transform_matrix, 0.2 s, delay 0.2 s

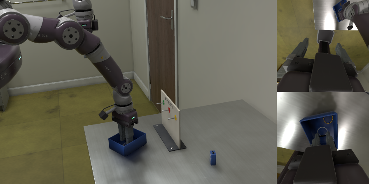R 512 -4 36, 0 0 -100, 66 -76 0, 24. L 396 123 360, 0 0 -100, 0 -100 0, 94. Camera 509 -1079 690, 5 92 -39, 100 -8 -6
right matrix: 0.755 0.656 0.004 0.512 0.656 -0.755 0.001 -0.004 0.003 0.002 -1.000 0.036; gripper: 0.024
left matrix: 1.000 -0.001 -0.001 0.396 -0.001 -1.000 -0.001 0.123 -0.001 0.001 -1.000 0.360; gripper: 0.094

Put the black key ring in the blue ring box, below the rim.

right matrix: 0.755 0.656 0.010 0.512 0.656 -0.755 0.003 -0.003 0.010 0.004 -1.000 0.022; gripper: 0.014
left matrix: 1.000 -0.001 -0.001 0.396 -0.001 -1.000 0.000 0.123 -0.001 0.000 -1.000 0.360
